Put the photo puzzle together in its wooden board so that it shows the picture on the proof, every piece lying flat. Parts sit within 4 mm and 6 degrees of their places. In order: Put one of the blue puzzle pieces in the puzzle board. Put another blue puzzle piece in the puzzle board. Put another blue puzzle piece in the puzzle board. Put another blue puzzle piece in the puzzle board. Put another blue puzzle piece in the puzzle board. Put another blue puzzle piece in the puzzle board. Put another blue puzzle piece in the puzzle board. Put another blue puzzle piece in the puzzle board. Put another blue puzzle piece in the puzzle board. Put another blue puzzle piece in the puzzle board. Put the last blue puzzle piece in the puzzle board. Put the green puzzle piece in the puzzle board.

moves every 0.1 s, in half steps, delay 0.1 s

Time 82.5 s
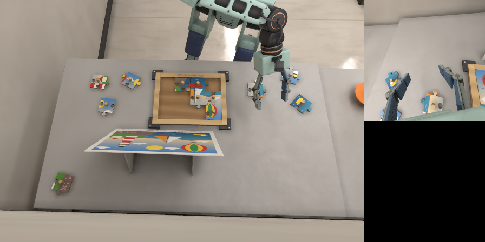C570 R577706344516582445404501473090e485612386

R592502511503558500500e670546407
R585500513503558500500e668540434
R580500516503558500500
R570500519503552500500e640504478
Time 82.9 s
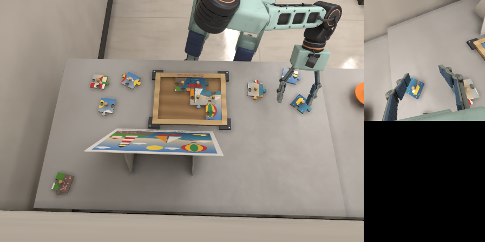C570 R597706346492583445401501516090e521622364

R557500519500544500500e622478494
R538500513500530500500e583472503
R524500509501518498500e546484504
R510498503e519492502
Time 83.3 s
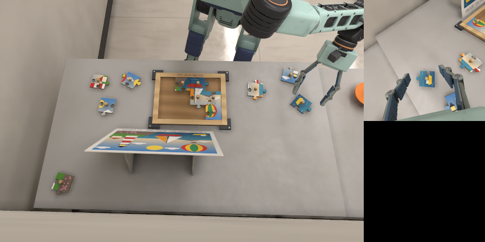C570 R610706350474584452412500547090e547620362

Re504496501
hold
hold
hold
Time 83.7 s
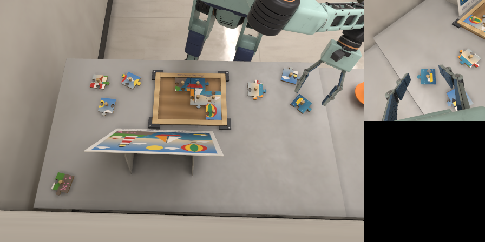C570 R611706350473584453414500550090e549619362

R497514500500500500465
R495530503500500500460
R495542503500500500460
R496546502500500500460e505528497
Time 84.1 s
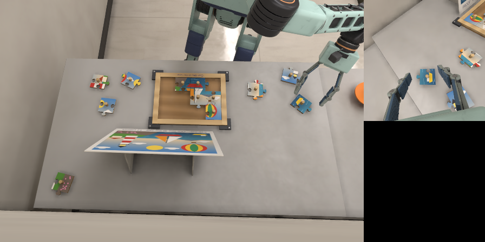C570 R610709351473584453414500550078e549620362

R499538502500500500463e501530496
R500528500498500499474e504520498
R500518500
R500510500
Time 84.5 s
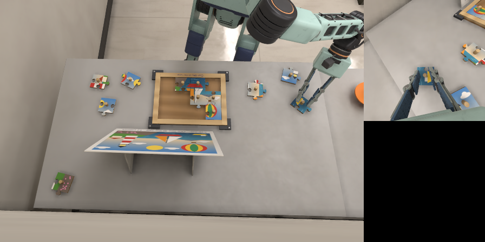C570 R610717351473584453414501551024e551626361

hold
hold
R500500500502500501476
hold
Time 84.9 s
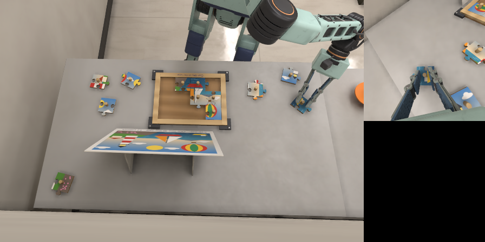C570 R610718351473584452414501550024e551626361

R500500500500500500500
hold
hold
hold
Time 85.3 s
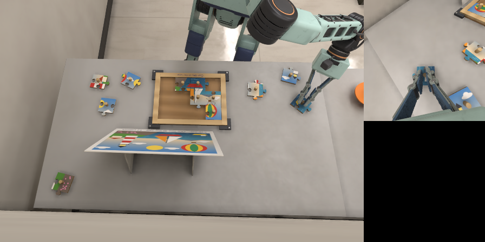C570 R610718351473584453414500550011e551626361

hold
hold
R500488500
R499472502
R486452504500504500500e480474502
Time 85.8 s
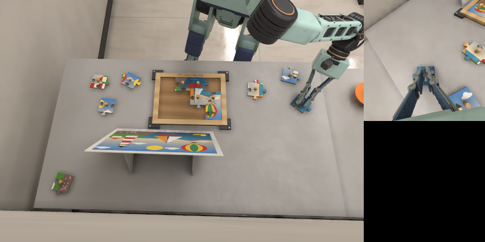C570 R610717351473584453414500550010e551625361

R469442506500510500500e471462504
R443450513500518500500e461436509
R414464520500524500500
R392482525502532501500
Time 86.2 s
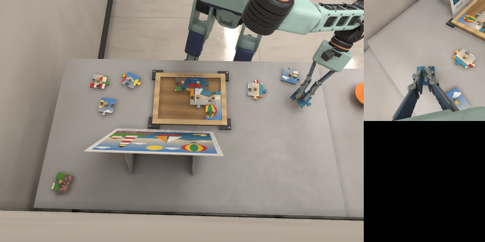C570 R603707353470584454417501556010e545616363

R376496528502536501500e419486511
R371502528502538501500e412492516
R369502530502538501500e407492522
R371500531500540503500e405490528
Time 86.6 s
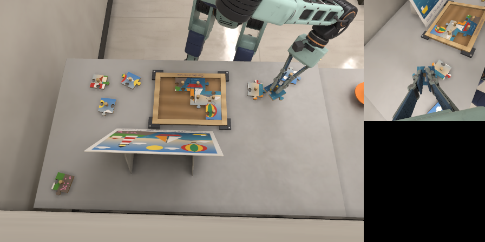C570 R578704358460584463434502575010e527610366

R369500530500540503500e401488538
R369500530502538501500e397486550
R374502531502538501500e399486557
R385506527500534503500e416490555
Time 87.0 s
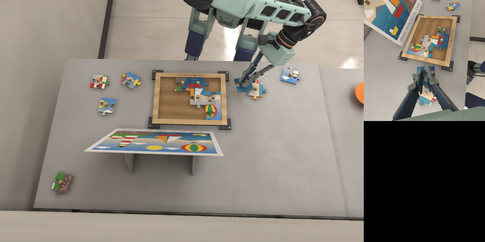C570 R550704365452584476457501590010e505608374

R401512522500530503500e427494551
R430522515500520500500e452506536
R458530510500512500500e473512517
R483532504e494520498
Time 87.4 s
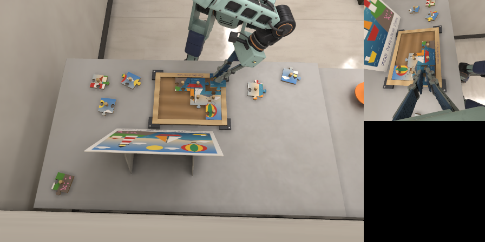C570 R529707370447584487478501597010e488607386

R496528502e502522491
R500518500
R500510500500500500500
hold
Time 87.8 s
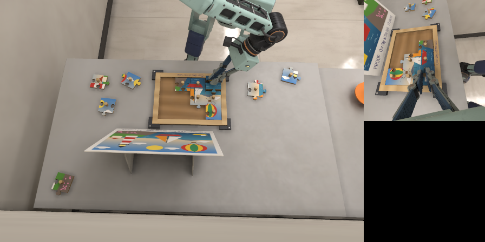C570 R527713371447584489480501598010e488610385

hold
hold
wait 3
R501502498
R501504498500498500500
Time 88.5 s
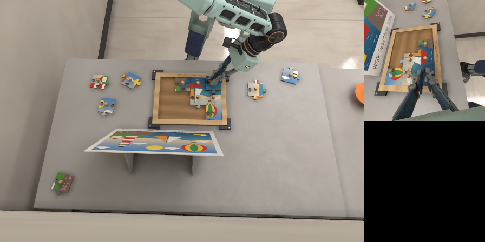C570 R527713371447584489480501598010e488611385

R500506500
R500506500
R500508500
R500506500
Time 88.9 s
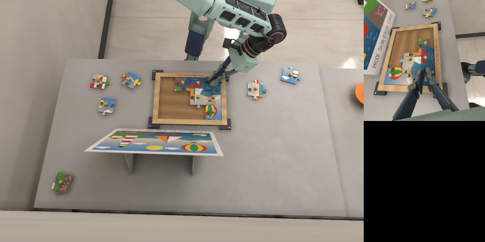C570 R527715371447584488479501598010e488611384

hold
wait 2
R500502500
R500504500
R500506500
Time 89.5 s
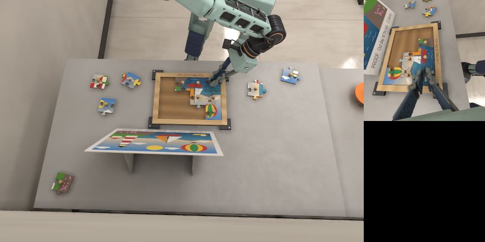C570 R527716371447584488479501598010e488612384

R500506500
hold
hold
R500500500500500500519
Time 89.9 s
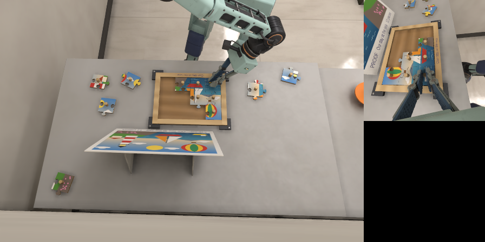C570 R526717371447584488479501598010e488613383

hold
hold
hold
hold
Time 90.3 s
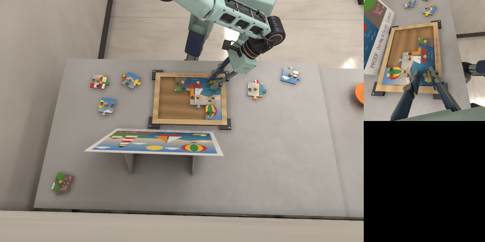C570 R526717371447584488479501598030e488613383

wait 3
R500490500500500500504
R503478500
R514464499500498500500e502480504
R531454497500494500527e513478497
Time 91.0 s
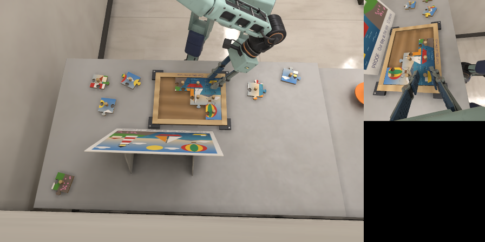C570 R527714371447584488479501598033e488611384

R558460493501488498500e535482480
R586472490501482498540e561494457
R610486487501478498539e585510441
R621496485501474498500e599518439
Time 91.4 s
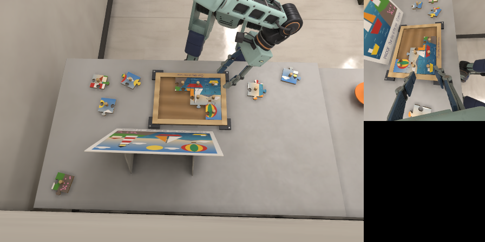C570 R539706369449585484471501596065e496607380

R615502489501476498500e599512449
R599502490500478497500e591486468
R570500493500484497500e570474485
R542498496500492497500e536488494
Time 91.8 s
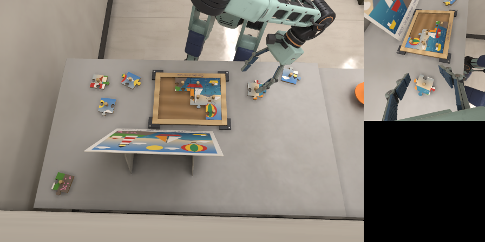C570 R563706366453585476454500589090e517609369

R518500497500496497500e510498498
R504502498501498498500
hold
R500500500
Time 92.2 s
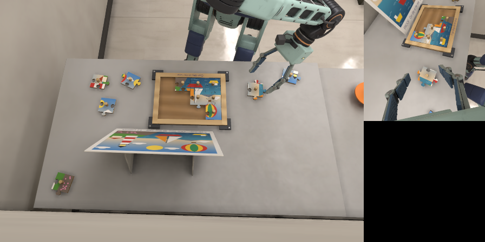C570 R568706366455586474450500587090e522607368

hold
hold
R497514500500500500465
R494530501500500500460
R494542501500500500460
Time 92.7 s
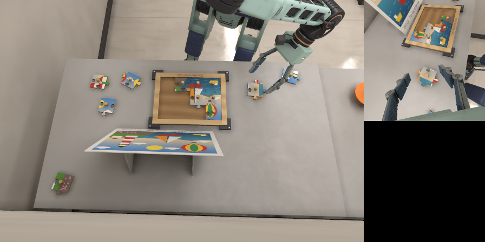C570 R568707366455586474450500587090e522608368

R497544500500500500460e506532489
R499538502500500500460e503532490
R500530500498500499465
R500518500
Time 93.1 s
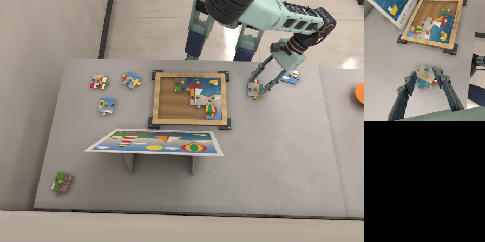C570 R567716366455586474451500587045e524614366

R502510501
hold
hold
R500500500500500500476
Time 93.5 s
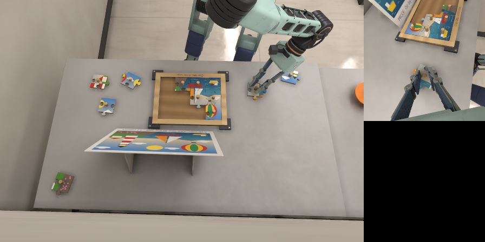C570 R568718366455586474451501587024e525615365

hold
hold
hold
hold
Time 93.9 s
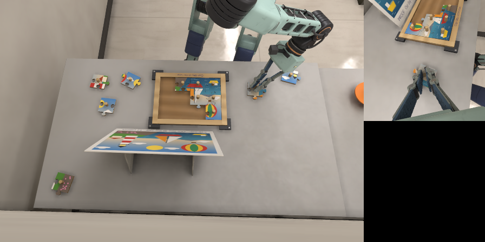C570 R568718366455586474451501587011e525615365

hold
hold
hold
R500486500
R498472499
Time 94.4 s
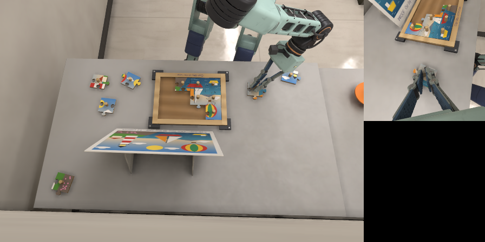C570 R568718366455586474451501587010e525615365

R489454491500494500500
R477442478502486501500e453452526
R455448458502474501500e426452540
R432464441500462500500e400454558
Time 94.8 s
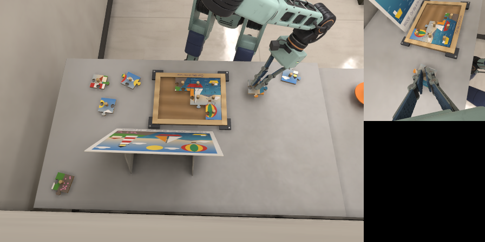C570 R565709364457586472446501584010e519608369

R412482430500450500500e378454579
R401494431500440500500e371460601
R399500440499436502500e370462621
R399500453497436500500e383466639
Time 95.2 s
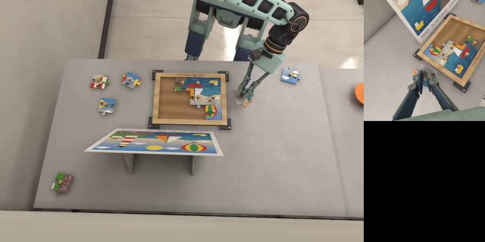C570 R548705350469586460420500560010e494598385

R400500470500436500500e402466650
R400500483500434500500e425462654
R403500498498434499500
R407502512500436500500
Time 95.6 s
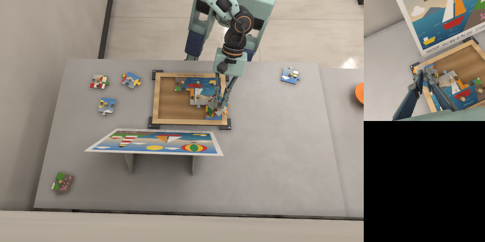C570 R526705342492586450401500516010e474590416

R423502522500446500500
R440500526500456500500
R446502528503460500500
R445502530500460500500e586432452
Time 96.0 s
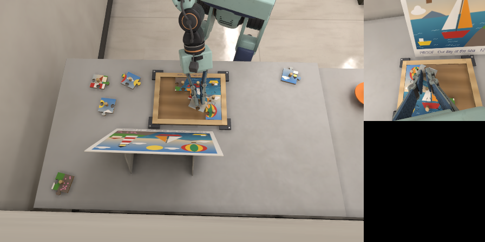C570 R509705346513586450403501475010e477577432

R441502534499458502500e562462456
R450514539500462500500e521494471
R466528535503474500500
R483534520502486501500
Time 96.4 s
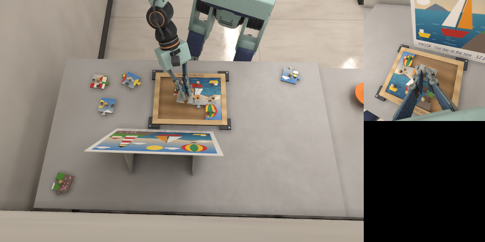C570 R497706354527585456415500448010e489569425

R494532508
R500524500
R501514498
hold
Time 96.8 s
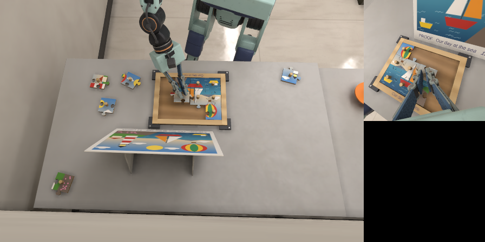C570 R495713357530586458418500442010e484574423

hold
R502500501
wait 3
R501502498
R504504498500498500500
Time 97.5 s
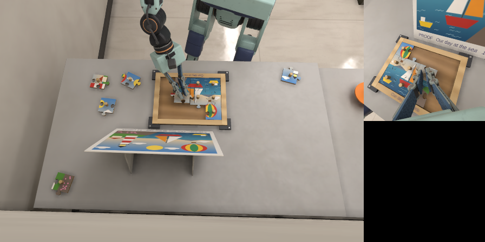C570 R495713357530586458418500443010e483574424

R504504498
hold
R501502498
R500504500
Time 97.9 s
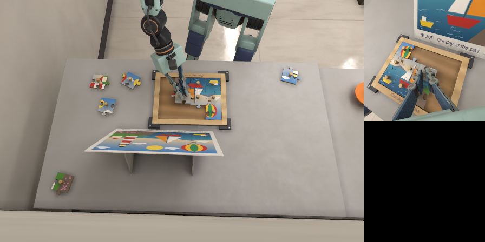C570 R496714356530586458419500442010e483575423

R500506500
R500506500
R500504500
R500504500500500500500
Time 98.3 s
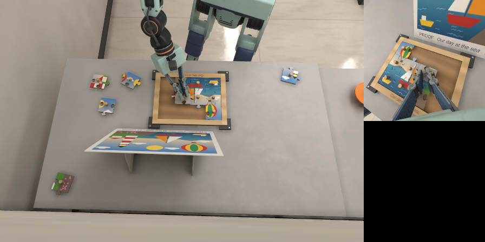C570 R496715356530586458419500442010e482575423

hold
R500504500
hold
R500504500
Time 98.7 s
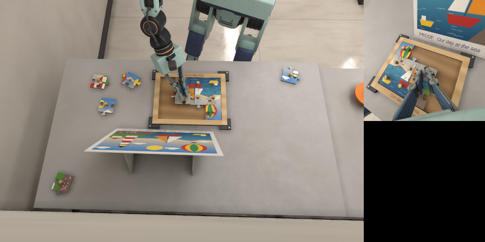C570 R496715356531586458419501442010e482576423

hold
R500500500
R500496500
R500494500
R498496499
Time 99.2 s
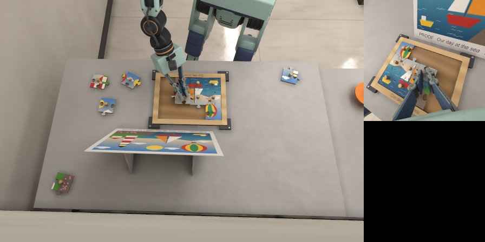C570 R496715356530586458419500442010e482575423

R498500499
R498502499
R500504500
R500506500
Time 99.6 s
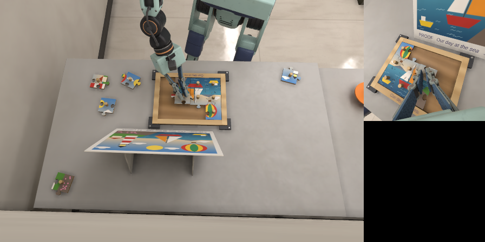C570 R495715356530586458419500442010e483575423

R500506500
hold
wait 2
R500502500
R499504502
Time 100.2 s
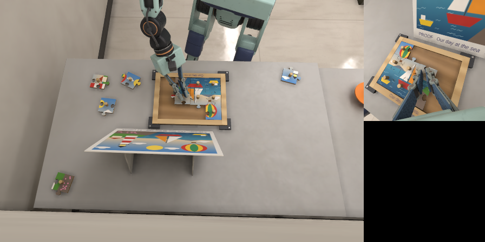C570 R495715356530586458419500442010e482576423

R499506502
R500506500
R500504500
R500502500
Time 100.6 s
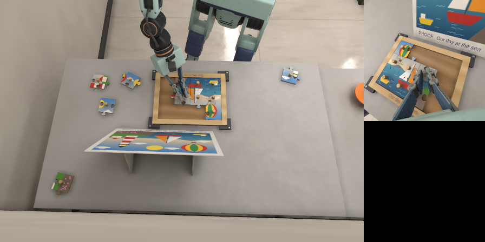C570 R495717356530586458419500442010e481577423

hold
hold
R500502500500500500520
hold
hold
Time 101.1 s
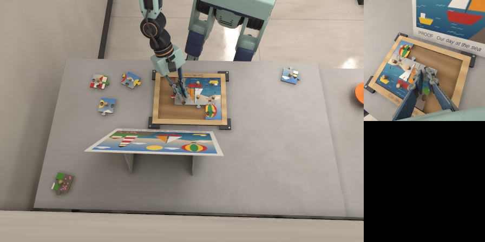C570 R495717356530586458419501442014e481577423

hold
hold
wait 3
R500484500
R500466500
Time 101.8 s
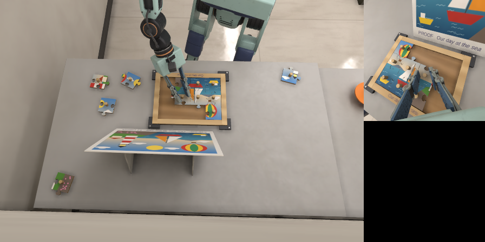C570 R495717356530586458419501442030e481577423

R502442501
R502426501
R500434500
R501456498
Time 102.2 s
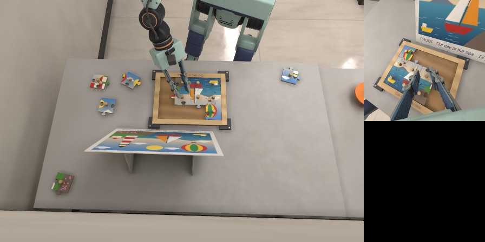C570 R495705356530586458418500442030e490568424

R501480498
hold
hold
hold
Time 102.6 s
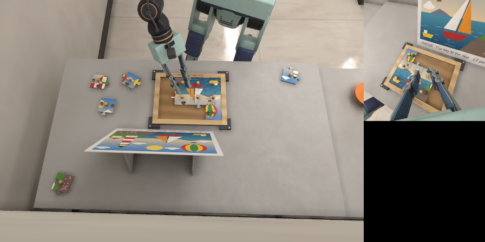C570 R496699356530586458419500442030e496564425

B501499500
B502495500
B504489500
B506483500
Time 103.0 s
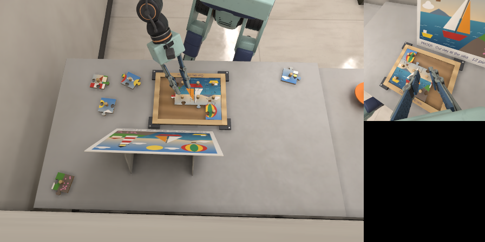C570 R494700356530586458419500442030e495564425

B508478500
B510473500
B512470500
B513467500
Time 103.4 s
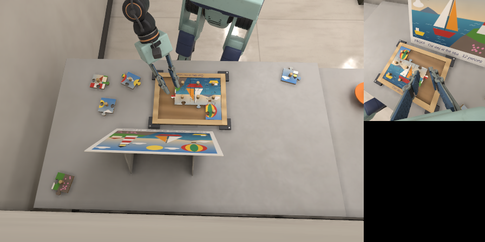C570 R483700357530586458419500442030e485564425

B513465500
B513464500
B513465500
B513466500
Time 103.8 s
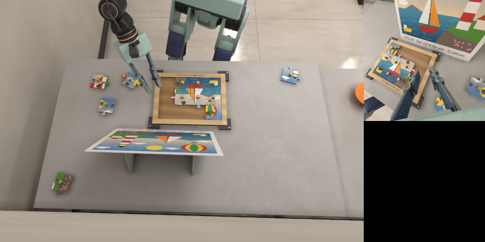C570 R467700357530586458419501442030e469564426

R500500500 B512467500
B511469500
B510473500
B509478500
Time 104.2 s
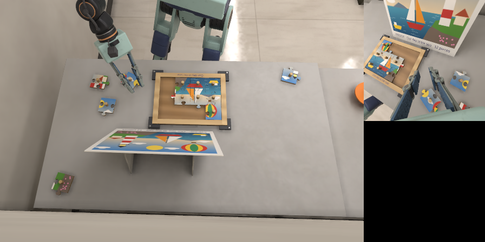C570 R452700358530586458419501442030e454564427

B507483500
B504489500
B502495500
hold
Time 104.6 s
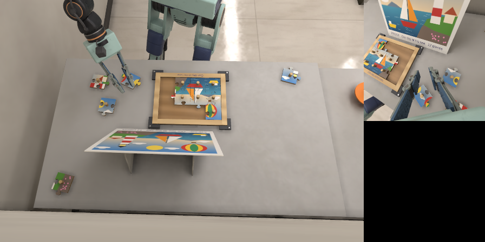C570 R445700358531586458419501442030e445564427

hold
hold
hold
R494524539498476499504
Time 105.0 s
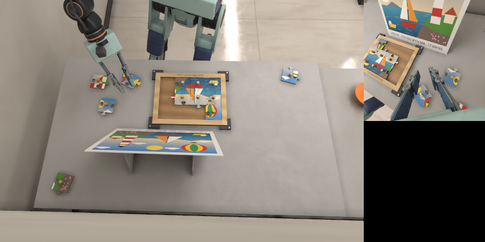C570 R445700358530586458419501442030e445564427

R489542576497454497500
R485534594495444496500
R487512588497448497540
R494500555500468500540
